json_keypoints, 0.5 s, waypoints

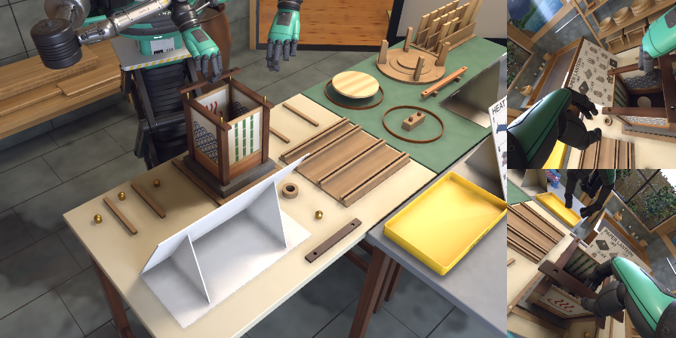R 341 46 299, 7 -1 -100, 96 27 6, 17, tips 15 27 125, 23 59 125, 6 59 125, -10 43 55, -22 42 50. L 433 202 353, 0 0 -100, -76 65 0, 24, tips 15 -27 124, 24 -66 126, 6 -66 125, -10 -41 66, -22 -39 60. Base. Camera 1409 -331 980, -67 32 -67, 43 90 1
{"right": {"points": [333.4, 47.2, 418.2, 323.5, 41.2, 297.4, 359.4, 51.0, 299.7], "thumb": [14.9, 26.7, 125.0], "index": [23.3, 59.3, 125.1], "middle": [6.2, 58.7, 124.7], "ring": [-9.9, 42.8, 55.5], "little": [-22.0, 42.0, 50.5]}, "left": {"points": [433.2, 201.6, 472.5, 416.8, 216.1, 352.5, 450.0, 187.9, 352.5], "thumb": [15.1, -27.4, 124.1], "index": [23.9, -65.7, 125.7], "middle": [6.4, -66.2, 125.0], "ring": [-9.8, -40.7, 65.7], "little": [-21.5, -39.3, 59.6]}, "base": [0.0, 0.0, 0.000]}

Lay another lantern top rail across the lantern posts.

{"right": {"points": [340.9, 46.0, 415.8, 329.3, 42.7, 295.9, 350.9, 49.2, 295.8], "thumb": [16.1, 41.0, 121.4], "index": [22.8, 54.9, 123.6], "middle": [6.2, 51.7, 122.7], "ring": [-10.1, 42.6, 55.6], "little": [-21.3, 41.2, 50.9]}, "left": {"points": [433.9, 201.6, 472.6, 417.0, 215.7, 352.7, 450.1, 188.3, 352.5], "thumb": [14.9, -28.0, 124.3], "index": [23.5, -65.5, 125.3], "middle": [6.3, -65.3, 124.9], "ring": [-9.8, -40.7, 65.8], "little": [-21.4, -39.3, 59.7]}, "base": [0.0, -0.7, 0.000]}
